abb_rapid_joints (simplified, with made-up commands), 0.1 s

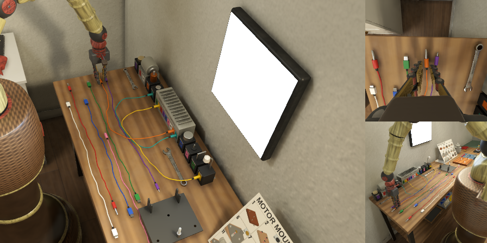R joints -34 46 33 75 0 26 -61, 542 342 38, 0 0 -100, 100 7 0, 20. Torso joints 398. Base. Camera 199 -1050 1290, 37 57 -73, 90 -42 12
MoveAbsJ [-33.6,45.6,32.5,75.2,0.3,26.4,-60.8], v10, fine, tool0;
g_MoveTo 20.3;
Set_torso [397.5];
Set_base [0.0,0.0,0.0];

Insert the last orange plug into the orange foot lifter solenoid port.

MoveAbsJ [-33.6,46.9,32.7,74.4,0.2,25.7,-60.8], v60, fine, tool0;
